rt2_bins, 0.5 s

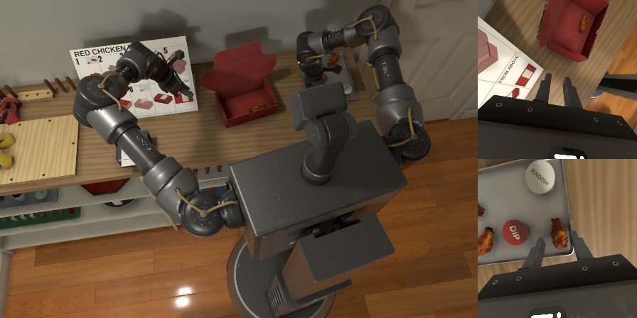R 534 -324 43, -6 -31 -95, -99 16 1, 50. L 616 187 181, 0 -46 -89, -98 -17 9, 24. Base. Camera -205 249 1226, 43 -13 -90, -33 -94 -3

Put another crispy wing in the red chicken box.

0 127 124 117 128 128 127 138 128 128 128 128 128 128 199 128 128 128
